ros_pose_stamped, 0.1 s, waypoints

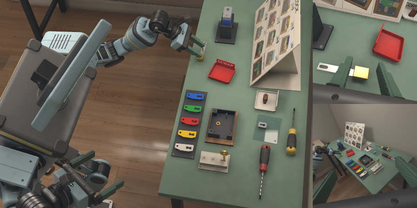R 403 -263 1255, 54 79 -29, 82 -57 -1, 110. L 516 501 898, 77 -2 -64, -3 -100 0, 46. Base. Camera 765 -792 2355, -20 55 -81, 97 22 -9
right_pose: {position: {x: 0.4032, y: -0.2632, z: 1.2554}, orientation: {x: -0.711, y: -0.372, z: -0.528, w: 0.280}}
right_gripper: {position: 0.1100}
left_pose: {position: {x: 0.5157, y: 0.5010, z: 0.8978}, orientation: {x: 0.904, y: -0.013, z: 0.426, w: 0.006}}
left_gripper: {position: 0.0464}
base: {forward: 0.0000, left: 0.0000, turn_left: 0.000}

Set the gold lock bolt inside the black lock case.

right_pose: {position: {x: 0.4034, y: -0.2633, z: 1.2554}, orientation: {x: -0.710, y: -0.376, z: -0.526, w: 0.279}}
left_pose: {position: {x: 0.5157, y: 0.5010, z: 0.8958}, orientation: {x: 0.904, y: -0.014, z: 0.428, w: 0.006}}
base: {forward: 0.0001, left: -0.0004, turn_left: 0.000}
